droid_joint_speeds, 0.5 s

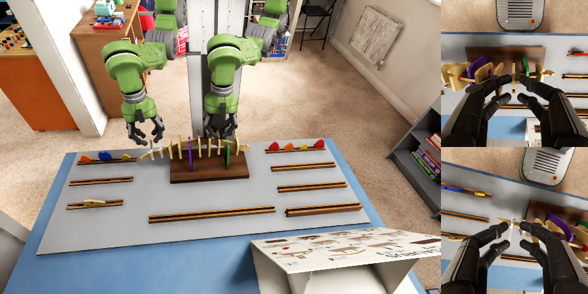R joints 12 -30 90 54 122 150 4, 448 -263 173, 1 5 -100, -24 97 5, 18, tips 18 -17 147, 18 16 146, -18 17 146, -18 -16 146. L joints -32 -10 87 34 57 -143 -2, 456 -40 190, 0 -1 -100, 1 100 -1, 11, tips 18 14 146, 18 -13 146, -18 -13 146, -18 13 146. Torso joints 750. Base. Camera 987 -115 698, -67 10 -74, 11 99 4

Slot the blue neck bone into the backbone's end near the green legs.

[0.21, -0.01, 0.01, -0.03, 0.02, -0.06, -0.88, 0.86, 0.000, 0.000, 0.000, 0.000, 0.000, 0.000, 0.000, 0.000, 0.000, 0.000, 0.000, 0.000, 0.20, -0.23, 0.07, 0.26, 0.21, 0.00, -0.65, 0.87, 0.000, 0.000, 0.000, 0.000, 0.000, 0.000, 0.000, 0.000, 0.000, 0.000, 0.000, 0.000, -0.004, 0.000, 0.000, 0.000]
